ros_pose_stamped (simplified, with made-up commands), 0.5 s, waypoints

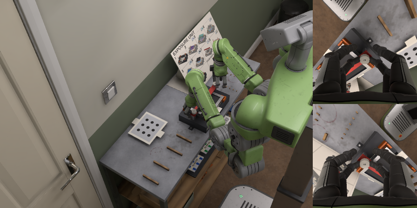R 441 -306 117, 0 0 -100, -65 76 0, 36, tips 18 -26 146, 18 26 146, -18 17 146, -18 -19 146. L 442 -58 117, -1 0 -100, 70 72 -1, 36, tips 19 26 147, 18 -26 147, -18 -18 146, -18 18 146. Base. Camera -134 942 1562, 41 -50 -76, -82 -56 -7
right_pose: {position: {x: 0.4407, y: -0.3059, z: 0.1166}, orientation: {x: 0.345, y: -0.939, z: 0.002, w: 0.001}}
right_gripper: {position: 0.0362}
right_thumb: {thumb_x: 0.0181, thumb_y: -0.0262, thumb_z: 0.1465}
right_index: {index_x: 0.0184, index_y: 0.0260, index_z: 0.1464}
right_middle: {middle_x: -0.0184, middle_y: 0.0173, middle_z: 0.1456}
right_ring: {ring_x: -0.0184, ring_y: -0.0189, ring_z: 0.1458}
left_pose: {position: {x: 0.4424, y: -0.0579, z: 0.1173}, orientation: {x: -0.376, y: -0.927, z: 0.004, w: 0.004}}
left_gripper: {position: 0.0364}
left_thumb: {thumb_x: 0.0185, thumb_y: 0.0262, thumb_z: 0.1468}
left_index: {index_x: 0.0184, index_y: -0.0262, index_z: 0.1467}
left_middle: {middle_x: -0.0184, middle_y: -0.0182, middle_z: 0.1460}
left_ring: {ring_x: -0.0184, ring_y: 0.0181, ring_z: 0.1456}
base: {forward: 0.0000, left: 0.0000, turn_left: 0.000}

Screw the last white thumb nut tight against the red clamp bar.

right_pose: {position: {x: 0.4385, y: -0.2874, z: 0.1176}, orientation: {x: -0.216, y: -0.976, z: 0.004, w: -0.001}}
right_thumb: {thumb_x: 0.0181, thumb_y: -0.0263, thumb_z: 0.1465}
right_middle: {middle_x: -0.0184, middle_y: -0.0060, middle_z: 0.1353}
right_ring: {ring_x: -0.0184, ring_y: 0.0048, ring_z: 0.1354}
left_pose: {position: {x: 0.4619, y: -0.0530, z: 0.1193}, orientation: {x: -0.817, y: -0.577, z: 0.002, w: 0.001}}
left_gripper: {position: 0.0363}
left_thumb: {thumb_x: 0.0185, thumb_y: 0.0256, thumb_z: 0.1467}
left_index: {index_x: 0.0184, index_y: -0.0263, index_z: 0.1466}
left_middle: {middle_x: -0.0184, middle_y: 0.0051, middle_z: 0.1359}
left_ring: {ring_x: -0.0184, ring_y: -0.0050, ring_z: 0.1356}
base: {forward: -0.0001, left: -0.0001, turn_left: 0.000}
